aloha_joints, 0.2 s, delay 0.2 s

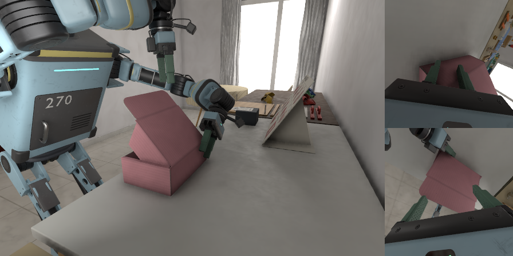R joints 134 4 -79 77 98 -103 31, 505 36 283, 7 0 -100, 69 -72 5, 110. L joints 99 31 -76 70 113 -63 26, 611 84 50, -1 -72 -70, 0 -70 72, 40. Torso joints 383. Base. Camera 865 -516 331, -43 86 -30, 90 44 0
[1.720, 0.539, -1.321, 1.225, 1.973, -1.096, 0.459, 0.37, 2.340, 0.064, -1.387, 1.336, 1.719, -1.805, 0.538, 1.00, 0.383, 0.000, 0.000, 0.000]

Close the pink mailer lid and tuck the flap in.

[1.721, 0.540, -1.320, 1.228, 1.973, -1.096, 0.461, 0.37, 2.312, 0.128, -1.443, 1.590, 1.643, -1.711, 0.692, 1.00, 0.383, 0.000, 0.000, 0.000]
